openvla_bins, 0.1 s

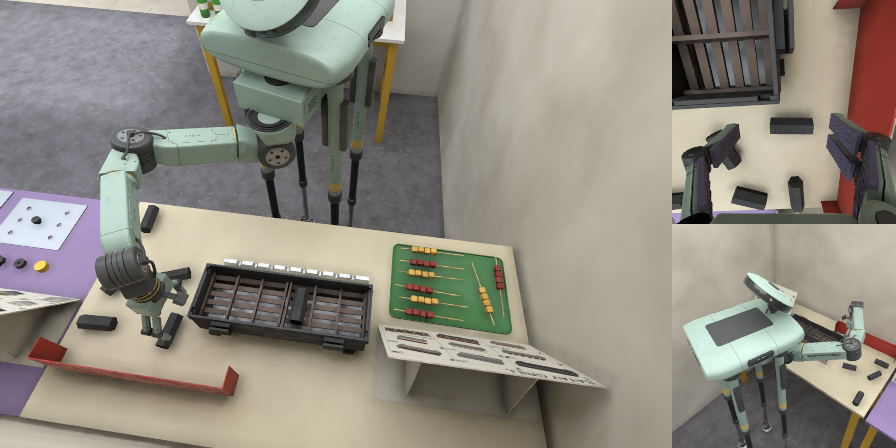R -405 220 863, -1 56 83, -19 81 -55, 101. Base. Camera 985, 2 -56 -83

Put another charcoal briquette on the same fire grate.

117 135 136 128 128 128 215 128 128 128
